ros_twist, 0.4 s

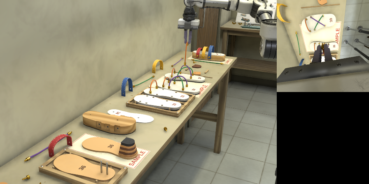R 704 -239 255, 1 -4 -100, -99 -15 -1, 11. Base. Camera 149 1473 659, 42 -83 -37, -89 -45 0

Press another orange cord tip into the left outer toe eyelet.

twist: {linear: {x: 0.020, y: 0.265, z: -0.013}, angular: {x: 0.37, y: 0.06, z: 0.10}}
gripper: {position: 0.000}
cmd_vel: {linear: {x: 0.000, y: 0.000}, angular: {z: 0.000}}
